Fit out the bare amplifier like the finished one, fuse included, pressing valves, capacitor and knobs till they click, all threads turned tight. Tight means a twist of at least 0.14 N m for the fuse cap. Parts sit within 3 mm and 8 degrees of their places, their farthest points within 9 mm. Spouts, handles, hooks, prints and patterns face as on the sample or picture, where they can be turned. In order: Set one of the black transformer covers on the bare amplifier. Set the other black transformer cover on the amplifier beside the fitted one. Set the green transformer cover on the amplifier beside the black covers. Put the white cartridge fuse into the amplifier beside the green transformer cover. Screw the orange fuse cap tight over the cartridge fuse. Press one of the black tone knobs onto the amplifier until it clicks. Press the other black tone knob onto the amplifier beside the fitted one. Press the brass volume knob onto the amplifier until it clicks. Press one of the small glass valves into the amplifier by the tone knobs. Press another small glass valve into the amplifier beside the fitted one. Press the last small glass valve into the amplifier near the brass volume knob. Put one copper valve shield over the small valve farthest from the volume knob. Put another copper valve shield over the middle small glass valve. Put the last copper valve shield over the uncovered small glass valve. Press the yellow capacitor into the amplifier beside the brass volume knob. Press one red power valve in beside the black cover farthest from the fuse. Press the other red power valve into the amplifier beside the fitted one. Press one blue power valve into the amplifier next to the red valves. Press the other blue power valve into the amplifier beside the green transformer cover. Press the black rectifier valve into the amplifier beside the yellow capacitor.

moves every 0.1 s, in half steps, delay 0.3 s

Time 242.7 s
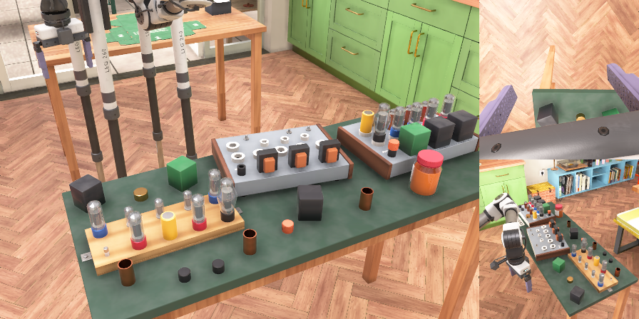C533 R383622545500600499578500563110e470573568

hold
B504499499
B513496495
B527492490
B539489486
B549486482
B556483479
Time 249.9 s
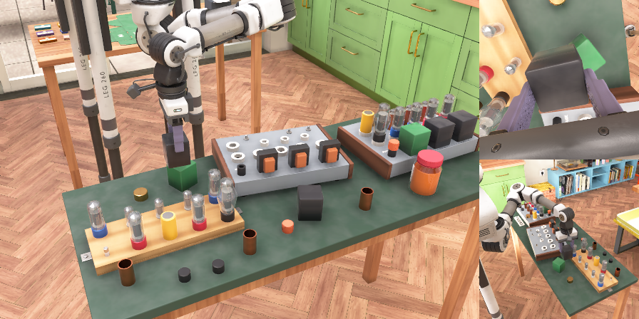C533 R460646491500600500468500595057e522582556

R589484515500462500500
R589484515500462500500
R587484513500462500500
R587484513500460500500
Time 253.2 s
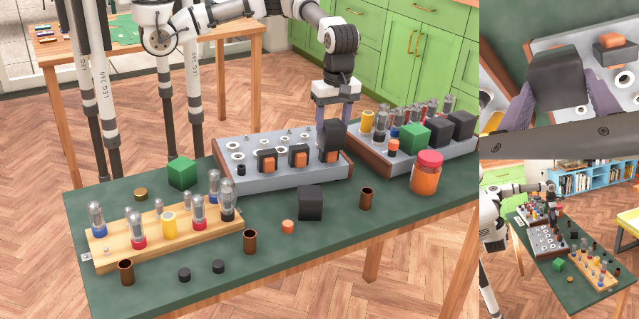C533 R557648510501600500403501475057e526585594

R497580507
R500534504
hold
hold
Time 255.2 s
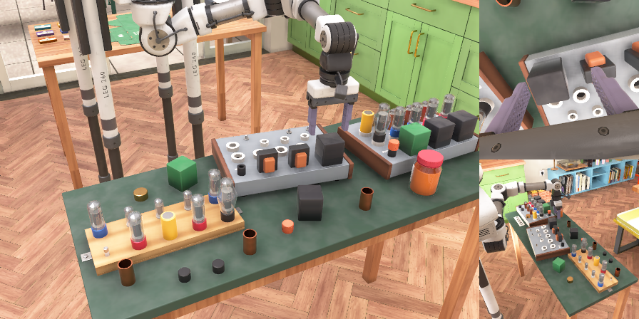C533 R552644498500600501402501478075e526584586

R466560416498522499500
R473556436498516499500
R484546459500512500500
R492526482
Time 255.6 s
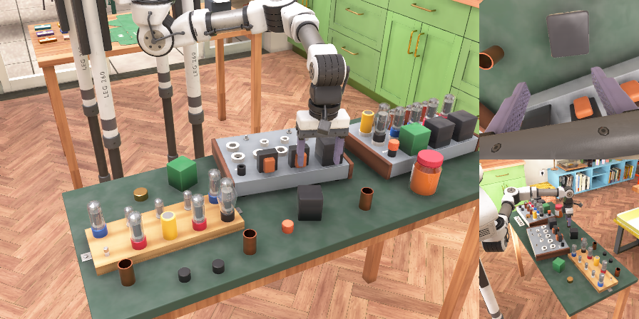C533 R545655481500600501400500491075e527590569

R498508495498502499500
hold
hold
hold
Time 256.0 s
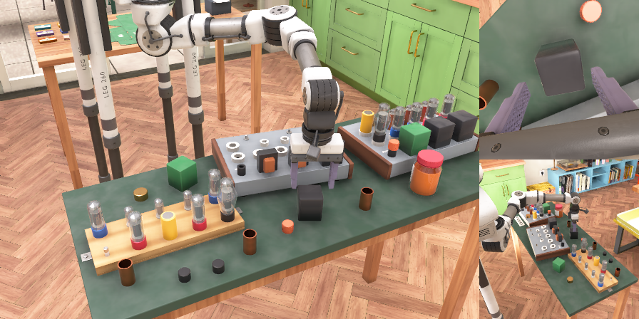C533 R541664471500600501400500501075e526596559

hold
R496518500
R494534500
R496540499
R498534499500500500460
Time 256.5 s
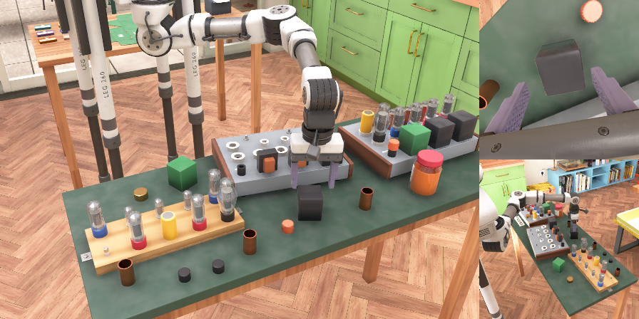C533 R541664471501600500400501501075e526596560

R500522500500500500460
R500508500500500500460
hold
R500500500500500500460
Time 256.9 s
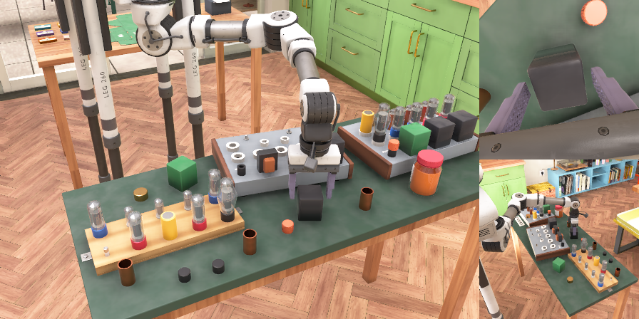C533 R540672471501600500400501501075e526599559

R500500500500500500460
R500500500500500500490
R500500500500500500490
R500500500500500500490
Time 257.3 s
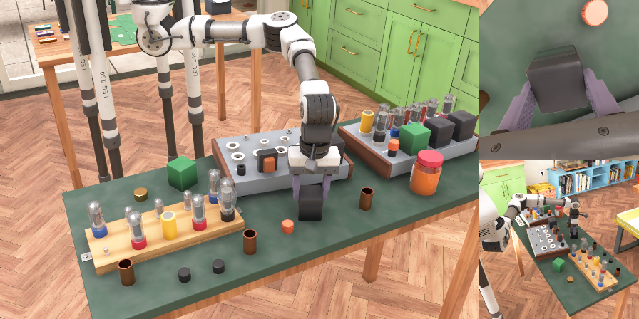C533 R540673471501600500400501501055e526600559

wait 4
R499480502500510500500
R499458502500520500500
R501444503500528500500
R500442504500534500500
R500442506500536500500
R499442508500538500500
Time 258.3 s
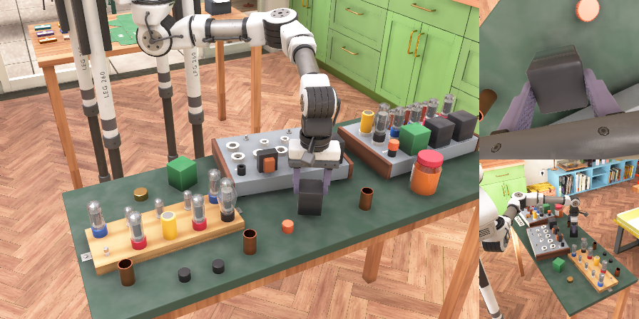C533 R540667471501600500401501511055e526598559

R499444513500538500500
R498446516500536500500
R495448524500536500500
R495452528500538500500
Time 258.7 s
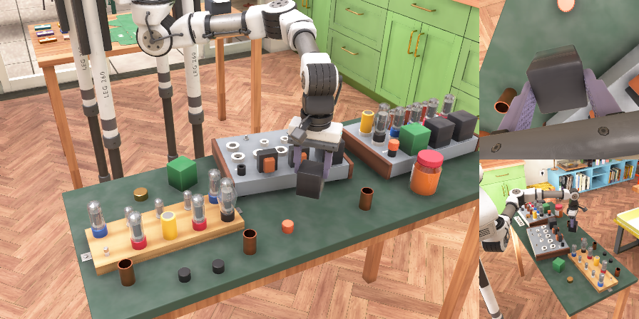C533 R540656473501600500406501534055e526592561

R496458537500536500500
R497464542500536500500
R496472548502536501500
R494482554502538501500
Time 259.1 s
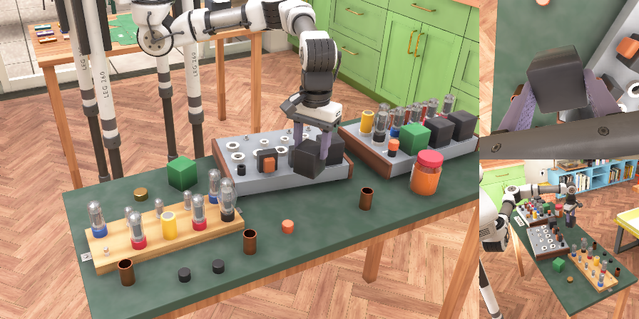C533 R539645477501600500419501559055e526587567

R493490555500538500500
R493492555500536500500
R493494555500536500500
R493498555502536501500
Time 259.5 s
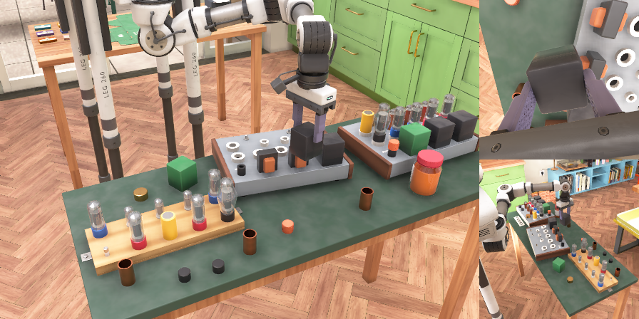C533 R538639489501600500441500581055e526585576

R494506547502534501500
R497514535500528500500
R499510519500516500500
hold
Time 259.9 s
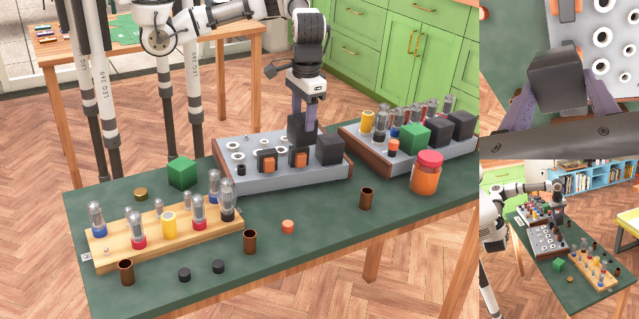C533 R537638499501600500462500593055e526585589

hold
hold
R498520499
R498538499
R500546500
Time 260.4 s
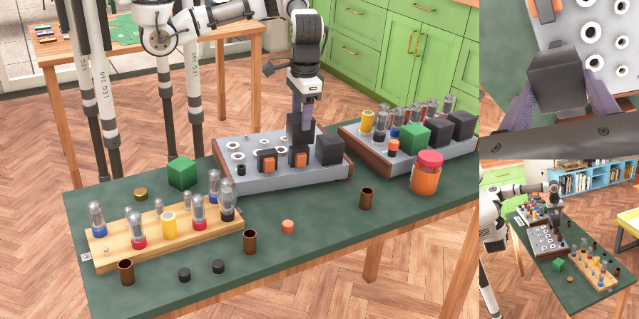C533 R536640504501600500475500597055e526587593

R500544500
R501552498
R500550500
R500540500
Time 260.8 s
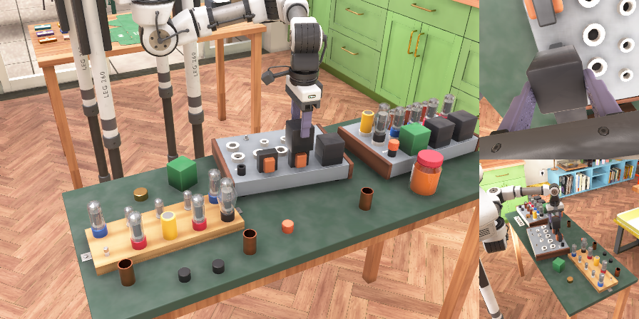C533 R536646504501600501475500597055e527590593

R500532500
R500520500
hold
R500500500
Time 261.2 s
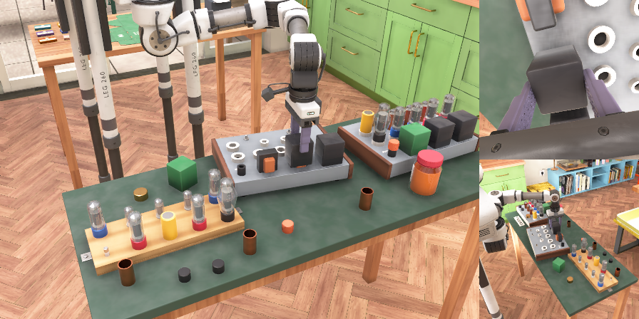C533 R536656504501600501475500597055e528595593

hold
R500502500498500499511
hold
hold
hold
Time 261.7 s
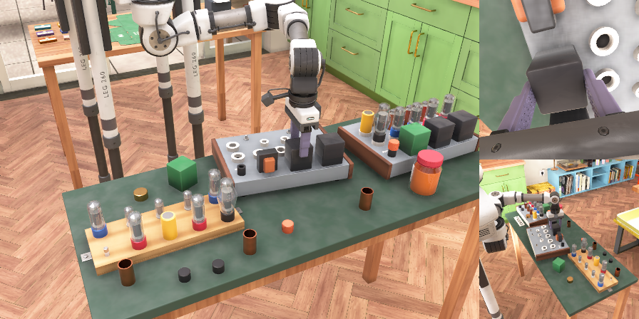C533 R536659504501600501475500597055e528596593

hold
R500502500500500500500
hold
hold
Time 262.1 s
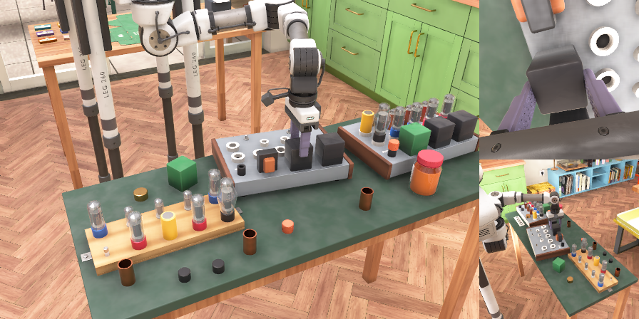C533 R536659504501600500475500597062e528596594

R498472499500494500500
R492442499500490500509
R477420499500486500500
R455418500500482500500
R429444500500480500500
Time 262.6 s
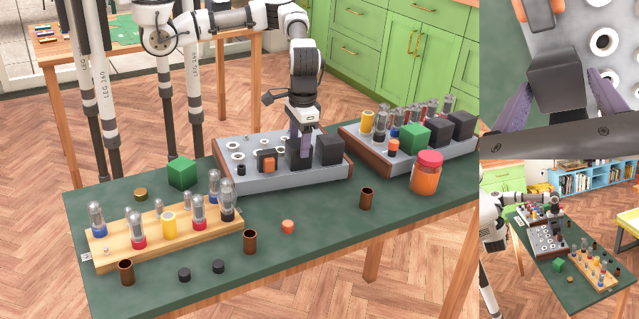C533 R536659504501600500474500597066e528595594

R408480500500482500500
R399510501500482500500
R397526500502480501500
R397534499501480503500
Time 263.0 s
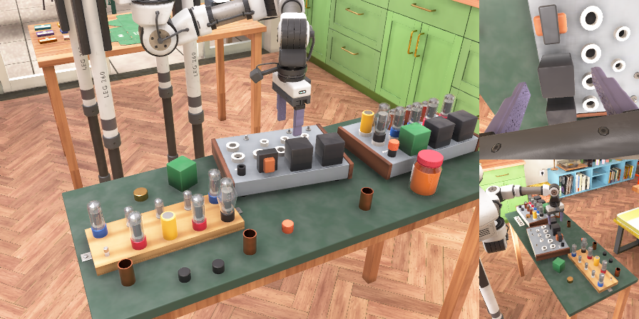C533 R529642504501600500463501593075e526586594

R397536499499482502500
R399536501500482500500
R399534501500482500500
R397534499499480502500
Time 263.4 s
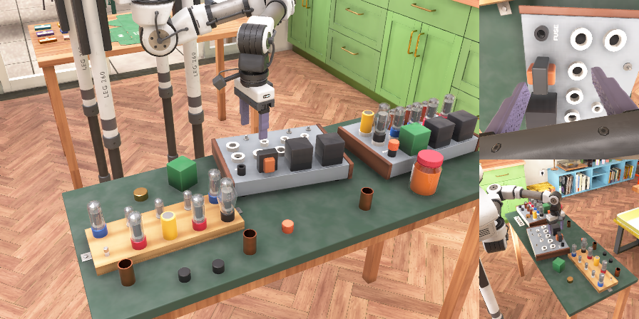C533 R505646504501600500449501586075e526584591

R397534499499480502500
R399536499499482502500e495506425
R403536501500482500500e496508423
R425536501500484500500
